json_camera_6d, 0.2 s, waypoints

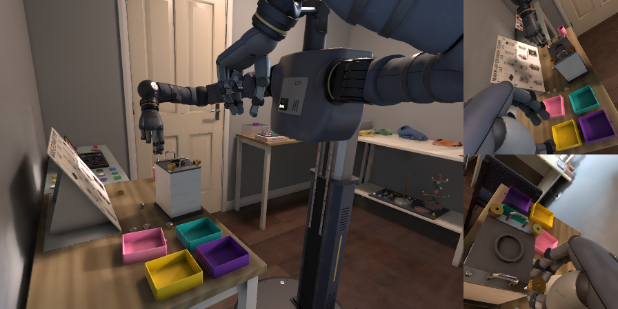R -257 -18 882, -3 96 26, 36 26 -90, 16, tips 15 31 124, 24 61 126, 5 63 126, -10 42 56, -22 41 51. L 25 -87 480, -3 97 26, 71 20 -68, 26, tips 15 -26 124, 24 -67 125, 6 -67 125, -10 -40 66, -21 -39 60. Base. Camera 437, 3 -96 -26
{"right": {"position": [-0.257, -0.018, 0.882], "rotation": [0.933, -0.063, 0.354, 0.358, 0.258, -0.898], "gripper": 0.016, "thumb": [0.015, 0.031, 0.124], "index": [0.024, 0.061, 0.126], "middle": [0.005, 0.063, 0.126], "ring": [-0.010, 0.042, 0.056], "little": [-0.022, 0.041, 0.051]}, "left": {"position": [0.025, -0.087, 0.480], "rotation": [0.707, -0.162, 0.688, 0.706, 0.204, -0.678], "gripper": 0.026, "thumb": [0.015, -0.026, 0.124], "index": [0.024, -0.067, 0.125], "middle": [0.006, -0.067, 0.125], "ring": [-0.010, -0.040, 0.066], "little": [-0.021, -0.039, 0.060]}, "base": [0.000, 0.000, 0.000]}

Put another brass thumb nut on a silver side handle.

{"right": {"position": [-0.256, -0.010, 0.881], "rotation": [0.930, -0.068, 0.362, 0.367, 0.248, -0.896], "gripper": 0.002, "thumb": [0.016, 0.049, 0.118], "index": [0.022, 0.051, 0.122], "middle": [0.006, 0.053, 0.122], "ring": [-0.011, 0.042, 0.056], "little": [-0.021, 0.041, 0.051]}, "left": {"position": [0.026, -0.088, 0.481], "rotation": [0.707, -0.162, 0.688, 0.706, 0.204, -0.678], "gripper": 0.026, "thumb": [0.015, -0.026, 0.124], "index": [0.024, -0.067, 0.125], "middle": [0.006, -0.068, 0.125], "ring": [-0.010, -0.041, 0.066], "little": [-0.021, -0.039, 0.060]}, "base": [0.000, 0.000, 0.000]}
